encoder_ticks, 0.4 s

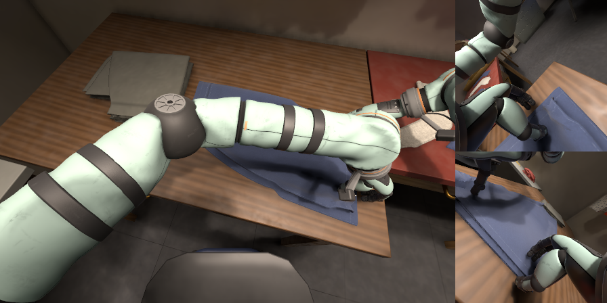R joints 31 60 0 95 128 -102 -27, 503 -341 782, 2 7 -100, 25 97 7, 41, tips 13 13 104, 18 66 106, 3 66 105. L joints 102 -6 -76 70 102 -64 8, 334 -291 781, 2 7 -100, 25 96 7, 42, tips 12 -12 104, 18 -66 106, 3 -67 106. Torso joints 129. Base. Head 0 46. Camera 217 -3 1213, 46 0 -89, 0 -100 0
2402,2736,2051,3132,3510,884,1746,41,13,13,104,18,66,106,3,66,105,3212,1977,1182,2850,3205,1324,2138,42,12,-12,104,18,-66,106,3,-67,106,129,0,0,2048,2048,2569

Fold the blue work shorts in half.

2396,2722,2049,3121,3495,887,1730,42,13,12,104,18,66,106,3,66,105,3224,1975,1146,2835,3221,1366,2116,42,13,-12,104,18,-66,106,3,-66,106,129,0,0,2048,2047,2567
